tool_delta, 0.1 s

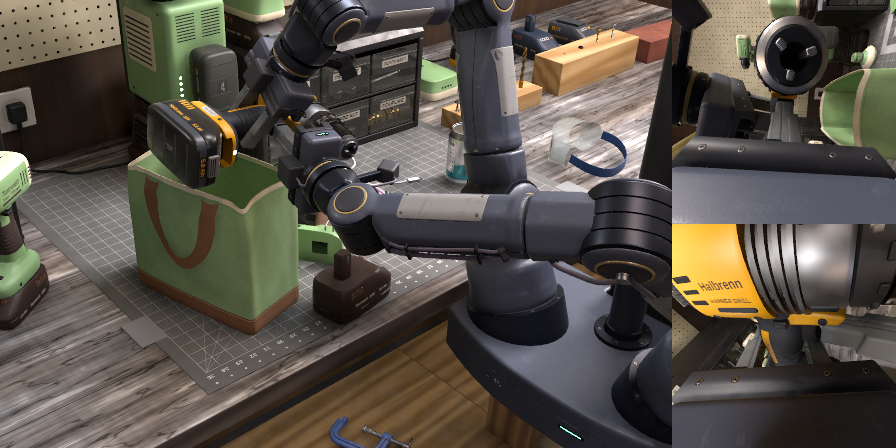R -126 507 1111, -55 81 19, 39 45 -80, 44. L -68 507 1081, -47 -8 88, -11 99 4, 0. Camera 839, 1 52 86, 100 -1 0

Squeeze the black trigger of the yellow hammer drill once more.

R499501493499500500490 L499499509500500500501
